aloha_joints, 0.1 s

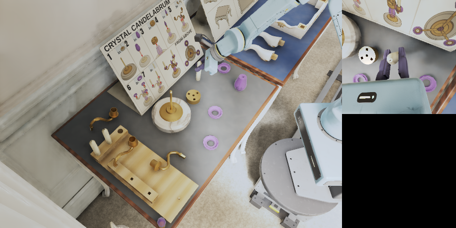R joints 50 37 31 114 27 -8 132, 594 -230 79, 65 -9 -75, -13 -99 1, 17. Torso joints 425. Camera 708 526 878, 0 -55 -84, -100 1 -1
[0.874, 0.640, 0.532, 1.993, 0.475, -0.134, 2.303, 0.23, 0.425]

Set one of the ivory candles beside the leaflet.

[0.875, 0.642, 0.534, 1.994, 0.475, -0.136, 2.304, 0.43, 0.425]
